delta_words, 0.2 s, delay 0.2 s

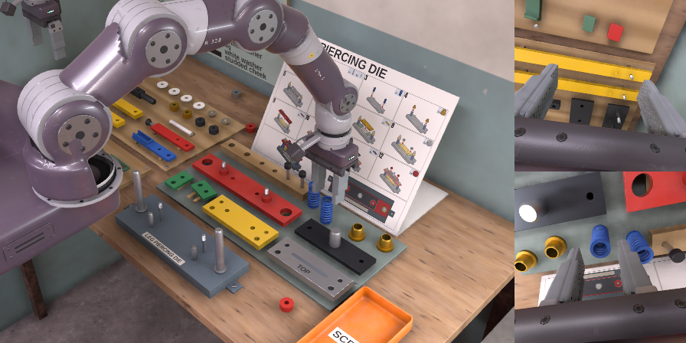R 138 856 1046, 0 100 0, -70 0 71, 41. L -518 771 1508, 0 100 0, -71 0 71, 94. Base. Camera 934, 0 61 79, 100 0 0

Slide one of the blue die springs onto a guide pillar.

R left 1 down 13 L right 0 tipaway 0 B500500500
